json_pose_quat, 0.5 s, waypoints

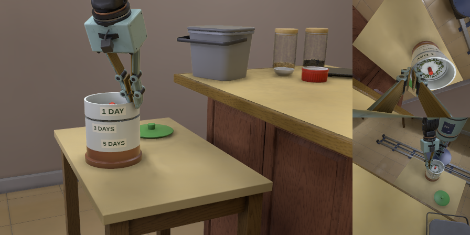R 702 31 182, 30 28 -91, -71 71 -2, 5. Camera 348 -1030 437, 40 88 -27, 91 -41 1
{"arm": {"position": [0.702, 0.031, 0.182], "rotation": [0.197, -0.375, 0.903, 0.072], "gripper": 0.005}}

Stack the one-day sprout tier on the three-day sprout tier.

{"arm": {"position": [0.702, 0.031, 0.176], "rotation": [0.195, -0.374, 0.903, 0.075], "gripper": 0.021}}
